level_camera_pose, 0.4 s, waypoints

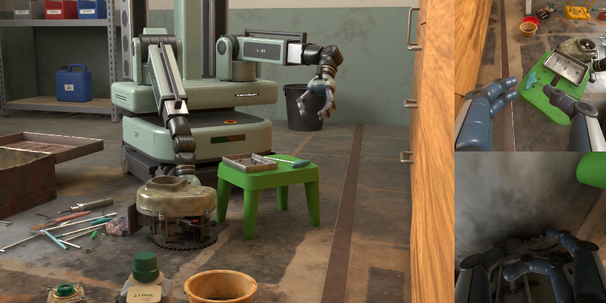R -115 571 1615, 8 91 -40, 94 -21 -27, 10, tips 0 -22 135, 12 33 147, -12 -22 98. L 263 244 1697, -33 68 -65, -89 0 46, 40, tips 0 29 145, 12 -28 147, -12 -28 147. Camera 585, 0 21 98, 100 0 0
R471643654508591460594479473010t500500500i500500500m500500500 L566561674467568435411500546040t500500500i500500500m500500500

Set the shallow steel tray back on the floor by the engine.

R470643651506591458594480471000t500501504i500481495
